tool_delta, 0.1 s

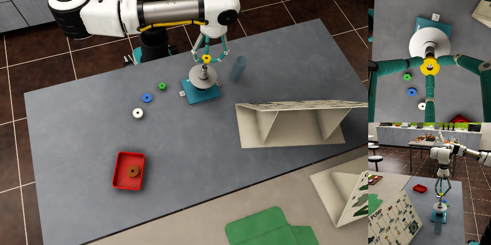R 110 749 545, 0 100 0, 4 0 -100, 25, tips 0 -18 199, 17 10 199, -17 11 199. Base. Camera 1791, 4 93 37, 100 -4 0

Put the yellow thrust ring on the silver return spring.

R501500520500500500485t500513496i483489493m517490493 B500500500
